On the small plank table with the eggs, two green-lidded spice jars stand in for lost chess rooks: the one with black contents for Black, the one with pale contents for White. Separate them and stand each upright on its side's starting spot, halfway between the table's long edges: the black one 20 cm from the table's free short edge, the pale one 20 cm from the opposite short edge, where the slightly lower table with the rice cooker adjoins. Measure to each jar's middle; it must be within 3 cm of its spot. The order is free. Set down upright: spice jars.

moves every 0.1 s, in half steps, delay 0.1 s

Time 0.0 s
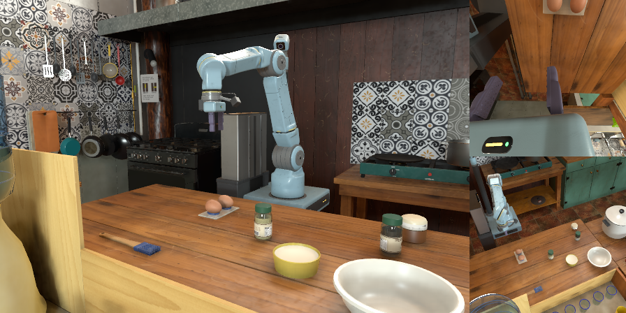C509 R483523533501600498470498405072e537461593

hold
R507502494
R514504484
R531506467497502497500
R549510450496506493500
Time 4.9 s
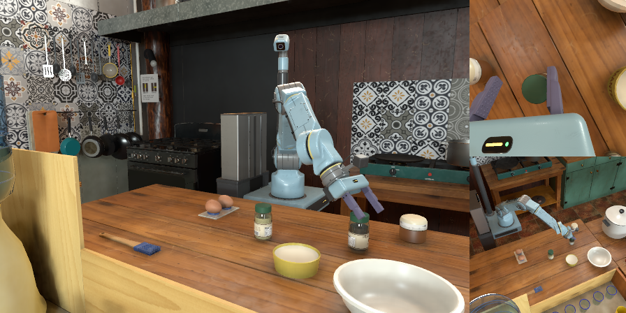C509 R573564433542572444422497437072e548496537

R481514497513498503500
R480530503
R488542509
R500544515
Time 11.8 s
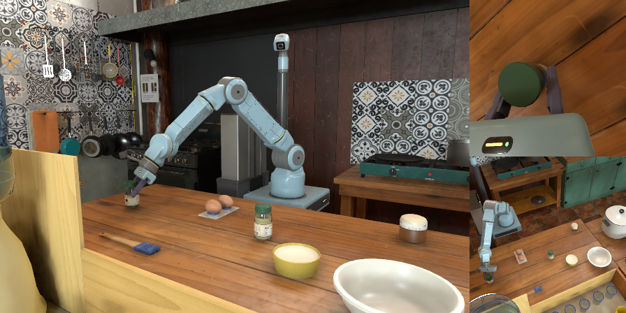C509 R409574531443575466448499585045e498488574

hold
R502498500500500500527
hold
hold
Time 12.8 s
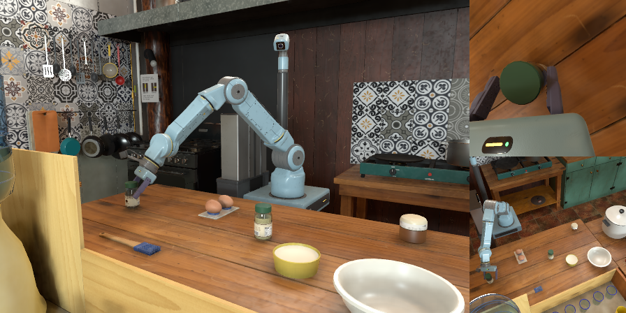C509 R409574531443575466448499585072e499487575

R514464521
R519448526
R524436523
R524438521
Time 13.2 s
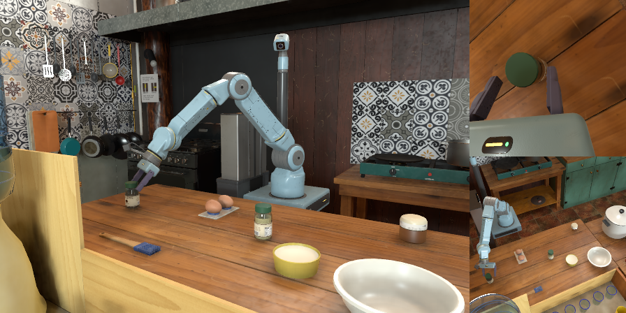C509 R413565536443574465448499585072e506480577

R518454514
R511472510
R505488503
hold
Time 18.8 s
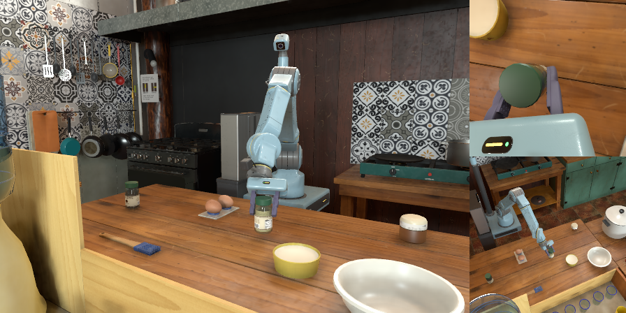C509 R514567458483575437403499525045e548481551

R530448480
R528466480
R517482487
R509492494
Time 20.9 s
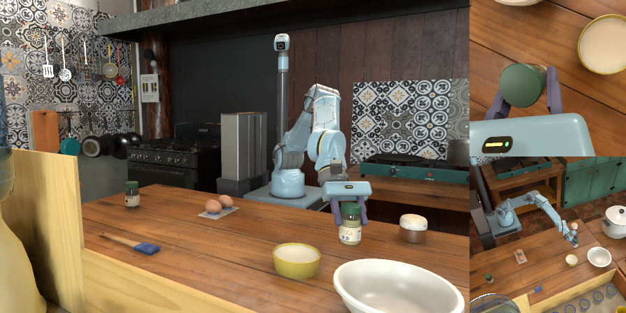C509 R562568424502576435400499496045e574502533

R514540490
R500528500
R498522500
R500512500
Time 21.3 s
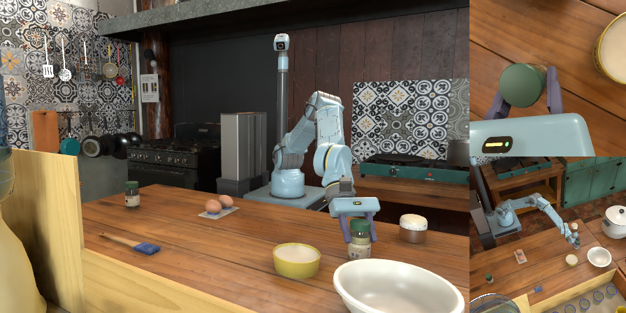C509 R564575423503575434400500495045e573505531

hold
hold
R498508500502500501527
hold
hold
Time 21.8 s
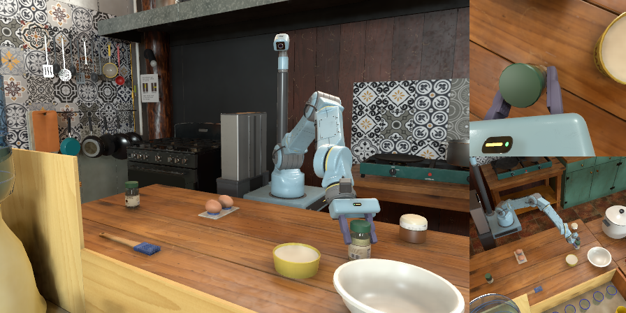C509 R564575423503576435400499495047e574506530

R500500500
hold
hold
R497494503
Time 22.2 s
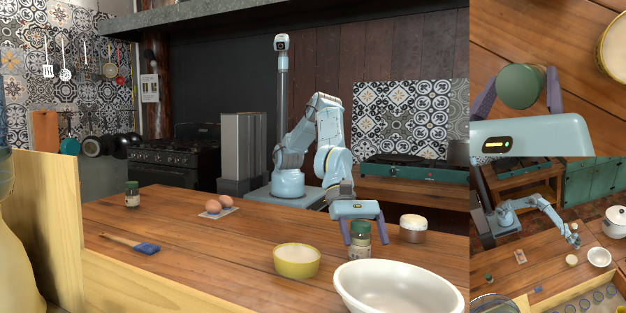C509 R564575423503576435400499495072e574506530

R492486510
R488470519e485466520
R489450530e487452530
R489430538
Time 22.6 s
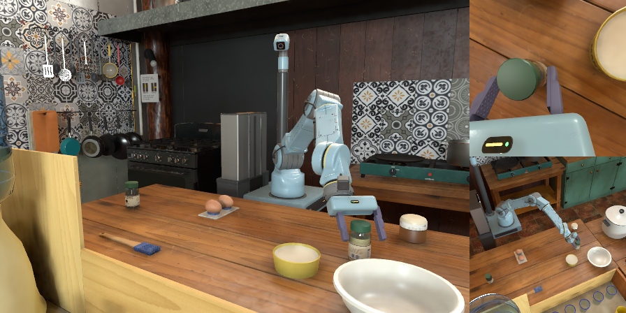C509 R562571426503576435400499495072e572499534

R495414545
R497412544
R496422540
R497440530500500500500
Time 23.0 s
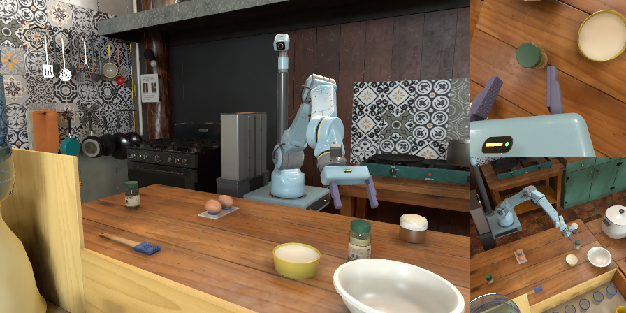C509 R561555434503576435400499495072e572489543

R497460519
R501478510
R501492504
hold
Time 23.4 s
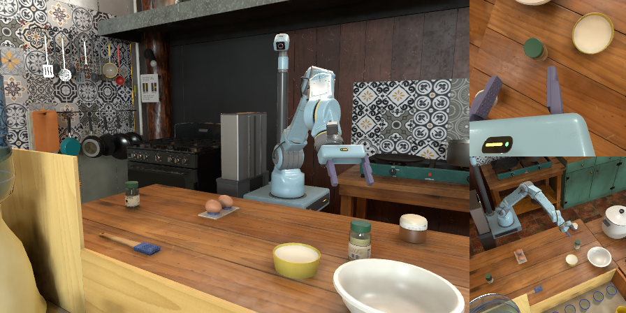C509 R560545439503576435400499494072e573483549

hold
hold
hold
hold
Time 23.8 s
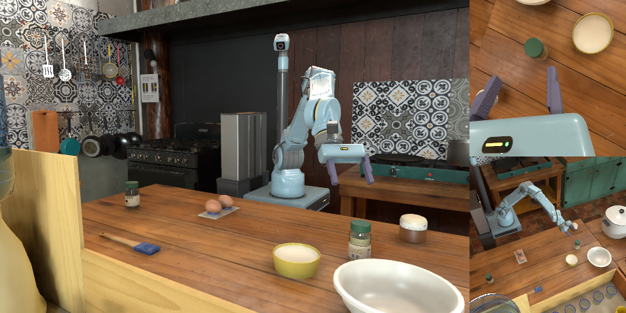C509 R560545439503576435400499494072e573483549

hold
hold
hold
hold
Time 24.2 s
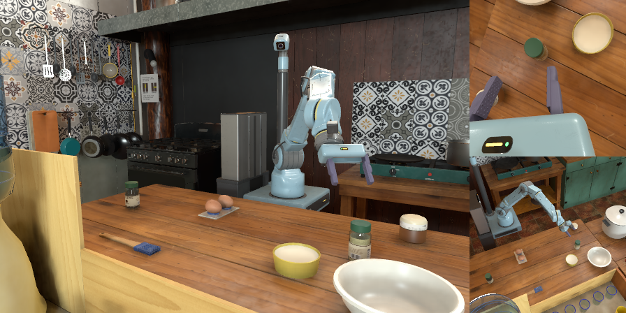C509 R560545439503576435400499495072e573483549

done
